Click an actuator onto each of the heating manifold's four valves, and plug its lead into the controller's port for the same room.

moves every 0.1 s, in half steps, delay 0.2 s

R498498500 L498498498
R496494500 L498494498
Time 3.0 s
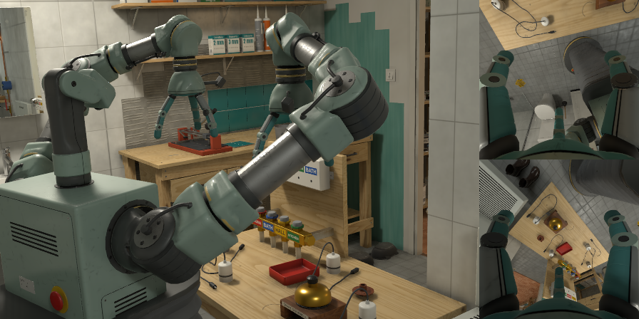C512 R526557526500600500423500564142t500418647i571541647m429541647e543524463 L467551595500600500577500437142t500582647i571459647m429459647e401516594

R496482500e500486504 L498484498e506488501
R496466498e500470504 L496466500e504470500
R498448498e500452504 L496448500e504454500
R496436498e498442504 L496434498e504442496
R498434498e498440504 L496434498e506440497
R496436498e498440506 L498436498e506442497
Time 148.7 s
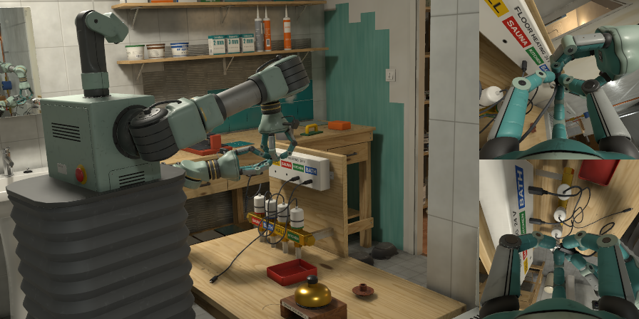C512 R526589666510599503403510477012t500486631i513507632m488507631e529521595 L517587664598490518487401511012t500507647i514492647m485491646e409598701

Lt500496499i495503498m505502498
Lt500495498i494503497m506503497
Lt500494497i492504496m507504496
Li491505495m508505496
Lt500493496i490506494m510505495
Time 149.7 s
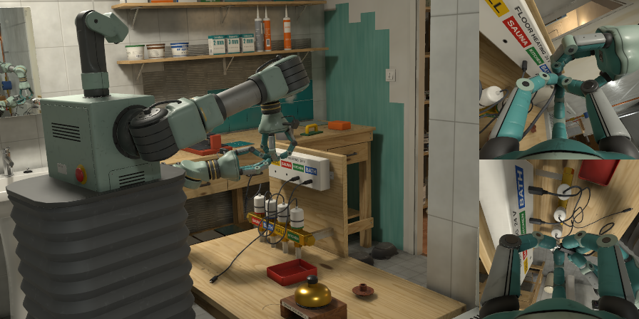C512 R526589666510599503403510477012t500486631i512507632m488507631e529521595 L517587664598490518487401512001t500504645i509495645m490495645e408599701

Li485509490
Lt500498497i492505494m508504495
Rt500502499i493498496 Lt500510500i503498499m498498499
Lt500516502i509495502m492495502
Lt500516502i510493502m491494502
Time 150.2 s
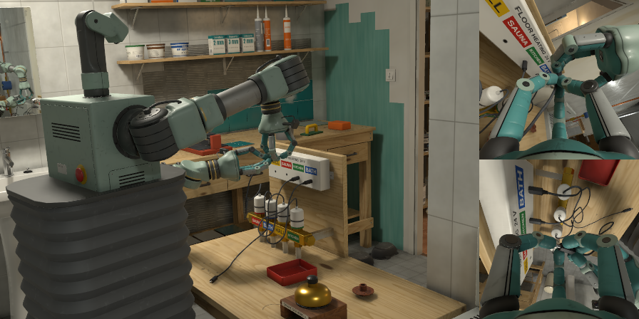C512 R526589666510599503403510477012t500486631i512507631m488507631e529521595 L517588664598490518488401512001t500504645i509495645m490495645e408599701

Rm506498497 Lt500509502i507495502
Li503498501m497498501
Lt500499500
L496498498t500499500
L490498497i499500500m501500500
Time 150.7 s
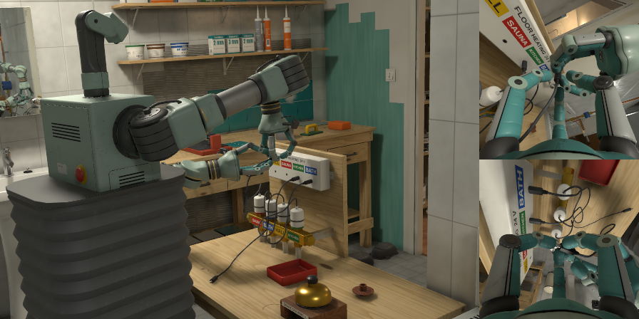C512 R526589666510599503403510477012t500486631i512507631m488507631e529521595 L517587664598490518487401512026t500521647i518489647m482490646e409598701

L486498497
L484498497
L486498495
L490498497
L494498498
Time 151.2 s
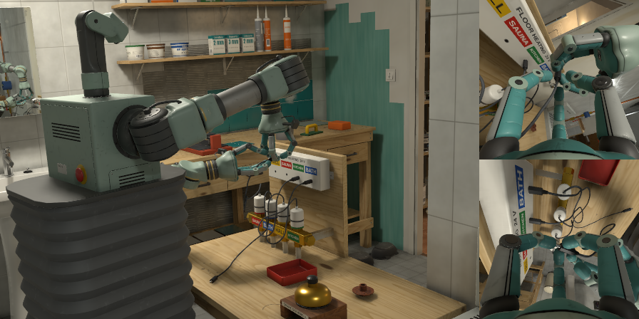C512 R526589666510599503403510477012t500486631i512507631m488507631e529521595 L515588664598490518487401512025t500520647i518489647m482489647e407599702

hold
hold
L504500500500498496500t500498500i499501500m501501500
L510502499503498492500t500494498i492505497m507504497
L514504499503498490500t500497500i497502500m503502500
Rt500501500 L512504497503498492500t500493497i491505496m508505496
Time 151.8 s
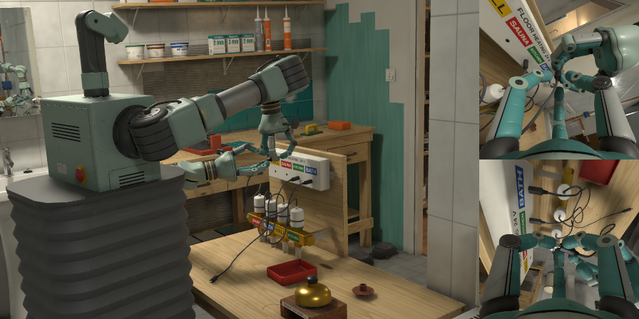C512 R526589666510599503403510478012t500486631i512507631m488507631e529521595 L515588664598489519487402511023t500519647i517490647m483490647e407599702

Lt500501501i501499501m499500501
Ri493498495 L502500498
Rt500502499 L498498500500500498500i504498502
Lt500497500i498502501m502501501
Ri494498496 Lt500495500i496503500
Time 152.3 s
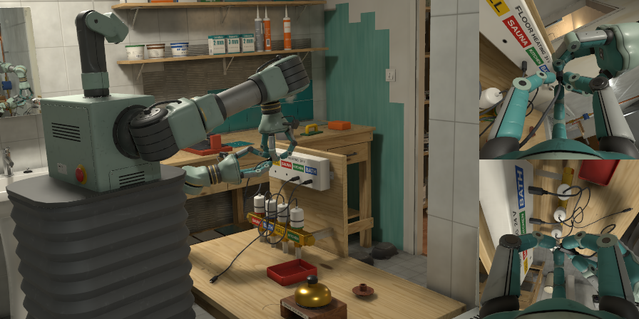C512 R526589666510599503403510477012t500486631i512507631m488506631e529521595 L517589664597485520482402510016t500517647i513492646m486492646e408601699

Lt500495500i495503500m504502500
Lt500495500i495503500m505502500
Lt500499500i495503500m504502500
Lt500501500i495503500m504503500
Li500500499m505503500
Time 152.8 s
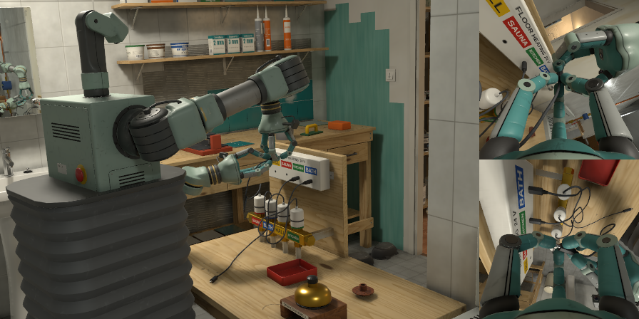C512 R526589666510599503403510477012t500486631i512507631m488506632e529521595 L517589664597484520482402510006t500511647i509495647m490494647e408602699

Lt500494497i494503496m505503497
L500496498t500485493i484509489m515508490
Lt500482491i479511486m518510486
Lt500484491
Lt500485492
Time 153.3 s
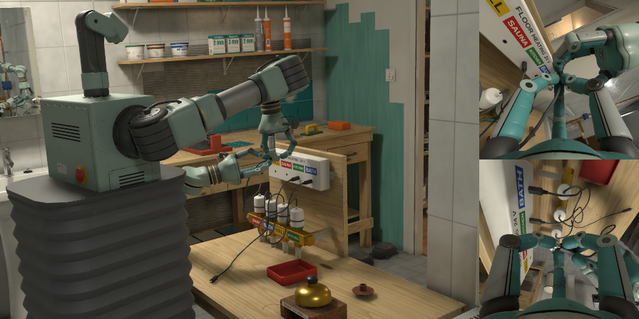C512 R526589666510599503403510478012t500486631i512507631m488506632e529521595 L517589664597484520482402510001t500510646i507496646m493496647e408602699

hold
Rm507499496
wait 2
Rt500501499i497499498m503499498
Rt500499500i499500500m500499500
Rt500498500i501501500m499501500
Rt500497500i502501500m498502500
Rt500496500i503502500m497502500
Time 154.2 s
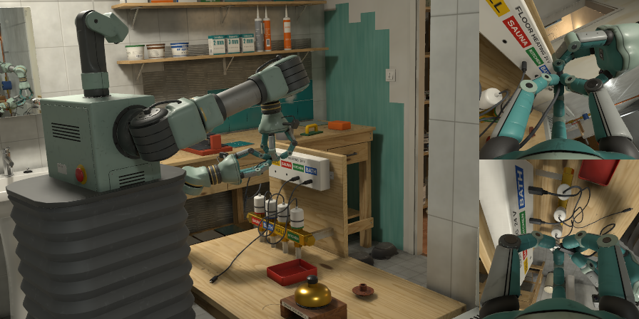C512 R526589666510599503403510478013t500485631i513507631m487506632e529521595 L517589664597484520482402510001t500510646i506496646m493496646e408602699

Rt500495500i505503500m495503500
Rt500496501i505503501m495503501
Ri503502501
hold
hold
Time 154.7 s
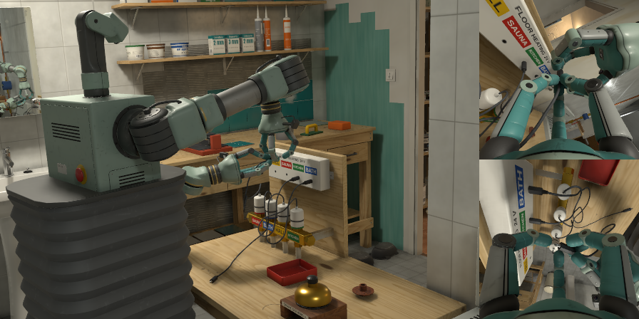C512 R526589666510599503403510477026t500479632i518510632m482510632e529521595 L517589664597484520482402510001t500510646i506496646m493496646e408602699

R498484498
R498460498
R496426496t500497500i502501500m498502500 L497500510502494502500
R491394489 L498506528503486506500
R477400464499506506500t500498500i502501500 L500522552505470514500
R460438428497514514500 L502540572508454525500
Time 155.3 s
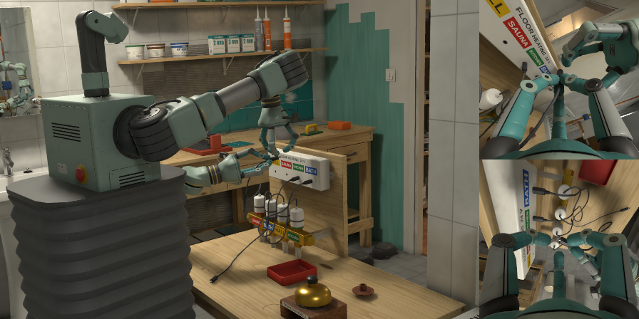C512 R526582666510599503403510478030t500477632i520511632m480511633e528518595 L517589665597484521482402509001t500510646i506496646m493496646e408602699

R448488401496524520500 L508558573510446529500e530530458
R449522395497530516500 L513570555508450527500t500484491i480513485m519511486e536534449
R457532412497528510500 L517568534506464519500t500482490i478514483m521513484
R467530435498522506500 L513556517503480510500t500480488i475515480m523514481
R475518462500512502500 L505534510t500486492i481512487m518511487
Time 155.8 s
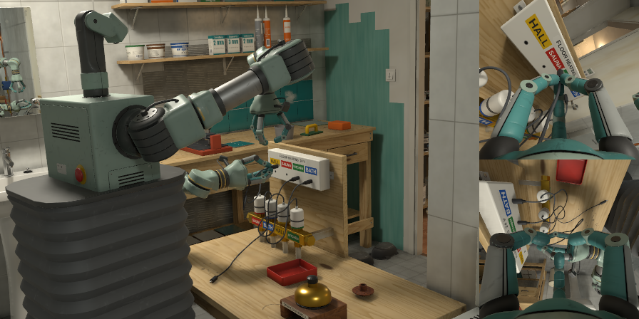C512 R518574651502600501400502491033t500476632i521512632m479512633e531512583 L518600679587498549497400501001t500510646i506496646m493496646e411606694

R484508481 L500516504
hold
Lt500485492
hold
hold
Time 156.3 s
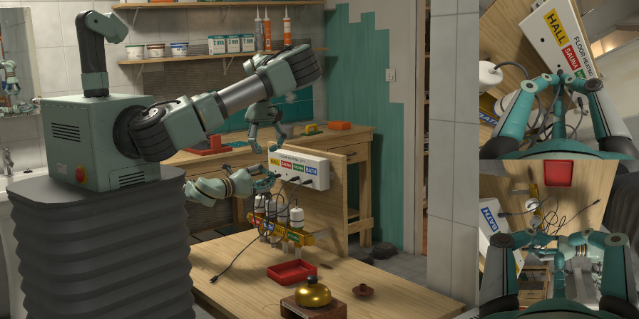C512 R514578644500600501400500498033t500476632i521512632m479512633e534515576 L520606681584500554500400500000t500510646i506496646m493496646e413609690

hold
hold
hold
hold
hold
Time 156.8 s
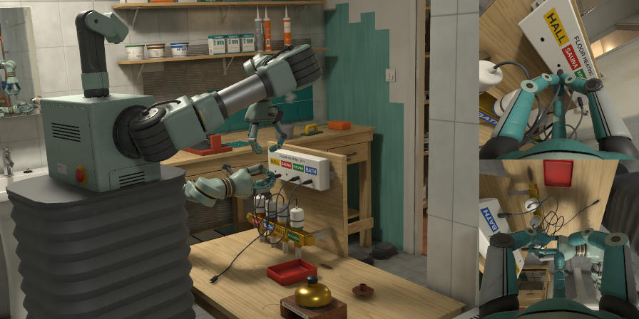C512 R514578644500600500400500498033t500476632i521512632m479512633e534515576 L520606681584500554500400500000t500510646i506496646m493496646e413609690

hold
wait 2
L498498502
L505500506500498500500
L515502513
L523500516500498498500
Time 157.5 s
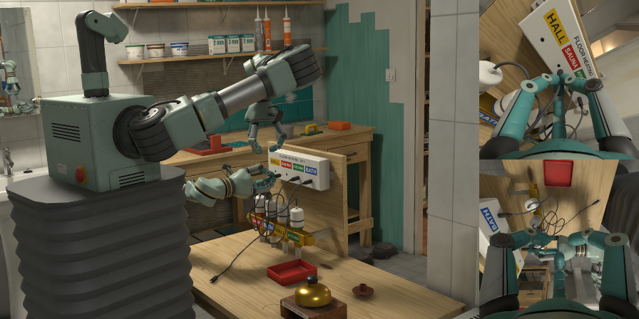C512 R514578644500600500400500498033t500476632i521512632m479512633e534515576 L520606681584500554500400500001t500510646i506496646m493496646e413609690

L525498518500498498500
L527498516
L525498516
L517496511t500484491i480513485m519511486
Lt500482489i478514482m522513483
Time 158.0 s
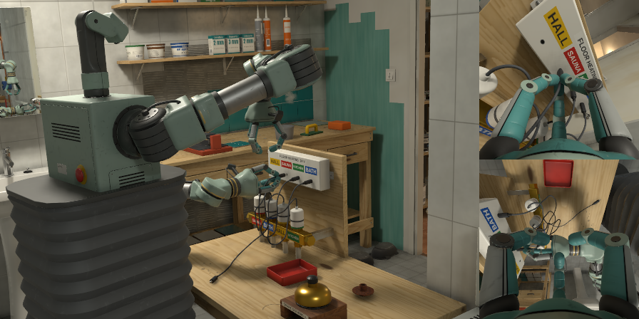C512 R514578644500600500400500498033t500476632i521512632m479512633e534515576 L524607684583499555499400500000t500510646i506496646m493496646e416608689

Lt500480488i476515480m524514481
R502500502 Lt500479487i475516479m525515480
hold
hold
L515494511
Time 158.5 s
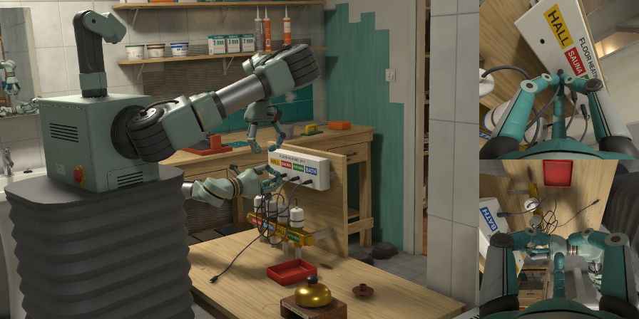C512 R514577644500600500400500498033t500476632i521512632m479512633e534515577 L525607684583499555499400500000t500509646i505496646m493496646e417607689

L521496516
L525496518
L525496518
hold
hold
